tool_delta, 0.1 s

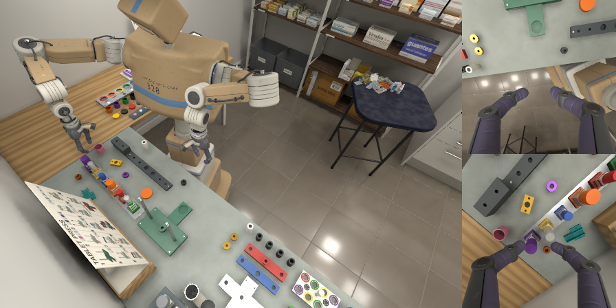R -634 869 681, 0 100 -1, 10 -1 -99, 37, tips 0 -28 146, 0 25 147. L -90 778 565, 0 100 0, -71 0 70, 32, tips 0 25 146, 0 -24 146. Base. Camera 1081, 3 80 60, 100 -4 0

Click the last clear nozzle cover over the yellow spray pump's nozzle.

R520467451501501500508t500497500i500505500 L500500500500500500501t500499500i500501500
